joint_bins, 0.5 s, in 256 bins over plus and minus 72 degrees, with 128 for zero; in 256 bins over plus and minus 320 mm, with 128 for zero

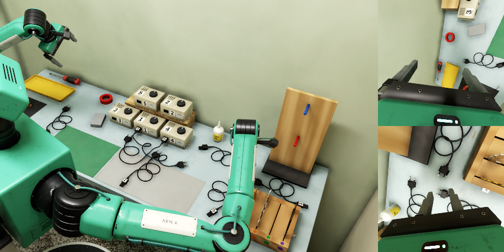R joints 72 58 -65 91 -108 90 77, 661 -423 98, 21 -4 -98, -73 -67 -13, 38. L joints 91 69 -53 126 -100 109 -29, 496 373 332, 51 15 -84, -83 -16 -53, 110. Torso joints 568. Base. Camera -150 -793 1069, 58 46 -67, 64 -77 2

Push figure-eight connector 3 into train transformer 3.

135 117 126 73 128 139 112 87 128 128 128 128 128 128 128 255 128 128 128 128
